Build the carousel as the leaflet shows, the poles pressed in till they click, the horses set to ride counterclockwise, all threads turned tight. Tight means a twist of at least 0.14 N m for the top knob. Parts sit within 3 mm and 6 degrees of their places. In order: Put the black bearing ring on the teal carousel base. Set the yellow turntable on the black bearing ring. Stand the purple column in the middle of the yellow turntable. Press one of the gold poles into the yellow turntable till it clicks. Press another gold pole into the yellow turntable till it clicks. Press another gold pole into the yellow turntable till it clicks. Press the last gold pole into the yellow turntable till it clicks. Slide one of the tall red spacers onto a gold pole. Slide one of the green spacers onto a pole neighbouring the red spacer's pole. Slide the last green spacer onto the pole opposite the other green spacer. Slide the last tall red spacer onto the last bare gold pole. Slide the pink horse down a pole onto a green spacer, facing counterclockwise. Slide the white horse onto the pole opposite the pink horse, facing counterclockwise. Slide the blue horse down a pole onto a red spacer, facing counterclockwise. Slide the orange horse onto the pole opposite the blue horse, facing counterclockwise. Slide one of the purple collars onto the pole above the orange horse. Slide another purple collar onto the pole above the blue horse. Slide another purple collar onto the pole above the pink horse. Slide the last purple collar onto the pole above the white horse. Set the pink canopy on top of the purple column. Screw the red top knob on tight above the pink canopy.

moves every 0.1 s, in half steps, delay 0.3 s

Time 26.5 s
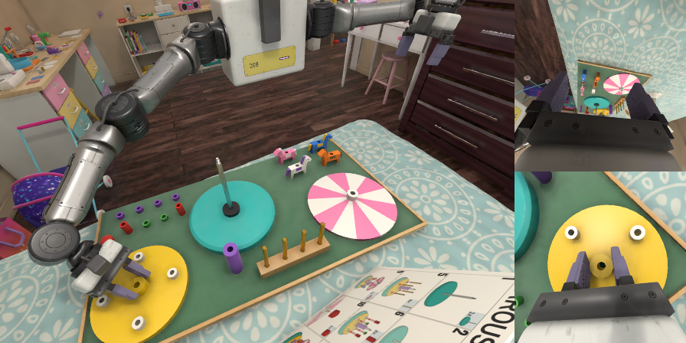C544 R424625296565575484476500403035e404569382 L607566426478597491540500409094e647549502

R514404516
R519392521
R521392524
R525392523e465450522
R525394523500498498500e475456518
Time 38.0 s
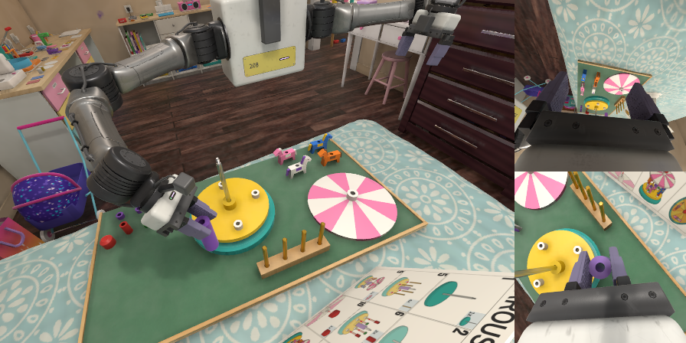C544 R462592315566575490485500401030e388549390 L607566427478597490540500409094e647549502

R503414563
R513418563
R519428556e482478520
R518440550e488478515
R515460537
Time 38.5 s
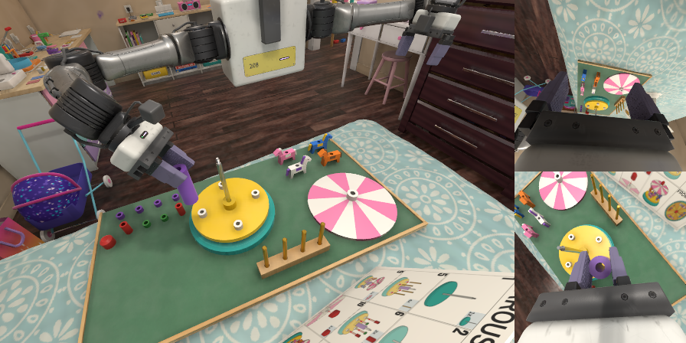C544 R458568330566575490485500401030e377543399 L607566427478597490540500409094e647549502

R510480525
R507494514
R503502505
R500504500
R500504500
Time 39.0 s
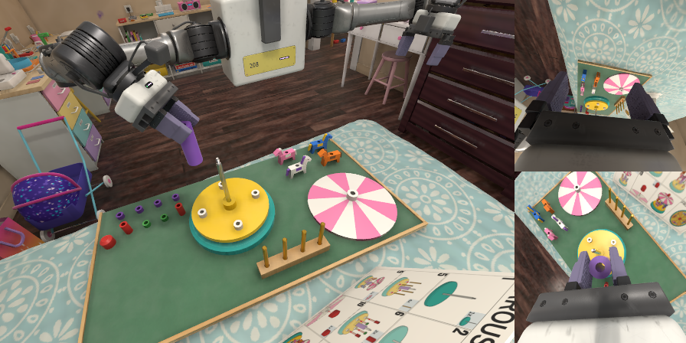C544 R462557340566575490485500401030e375540402 L607566427478597491540500409094e647549502

hold
hold
hold
hold
hold
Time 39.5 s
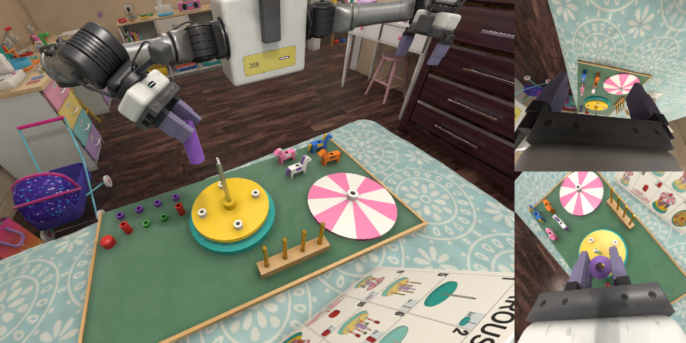C544 R462558341566575491485500401030e375540402 L607566427478597491540500409094e647549502

R513500505
R526502511
R533506515
R535506517
R530506514
R518506509
R509506504
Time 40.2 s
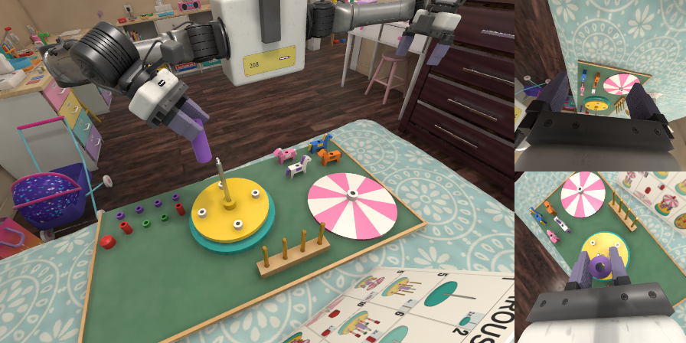C544 R467559343566575490485500401030e376540401 L607566426478597491540500409094e647549502

R506506501
R502508500
R500512500
R500514500
R500518500
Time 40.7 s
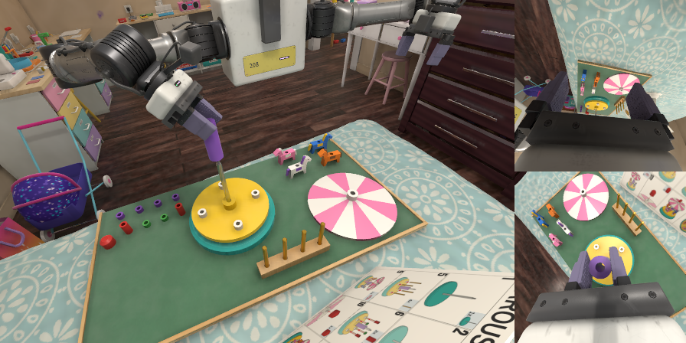C544 R472560345566575491485500401030e378540399 L607566427478597491540500409094e647549502

R498528500
R498540500
R500554500
R500566500
R500572500
